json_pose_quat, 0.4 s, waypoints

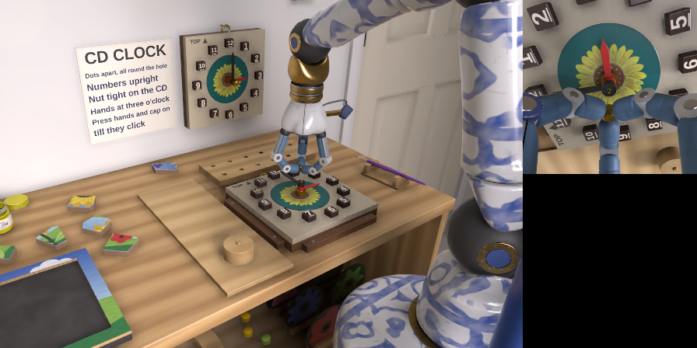R 428 26 85, 0 1 -100, -73 68 1, 7, tips 0 -13 132, 10 5 131, -10 5 132. Base. Camera -166 559 489, 71 -53 -46, -58 -81 3
{"arm": {"position": [0.428, 0.026, 0.085], "rotation": [0.001, -0.399, 0.917, 0.004], "gripper": 0.007, "thumb": [0.000, -0.013, 0.132], "index": [0.010, 0.005, 0.131], "middle": [-0.010, 0.005, 0.132]}, "base": [0.000, 0.000, 0.000]}

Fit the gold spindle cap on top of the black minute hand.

{"arm": {"position": [0.429, 0.020, 0.071], "rotation": [0.000, -0.399, 0.917, 0.001], "gripper": 0.000, "thumb": [0.000, -0.009, 0.129], "index": [0.004, 0.002, 0.128], "middle": [-0.005, 0.002, 0.128]}}
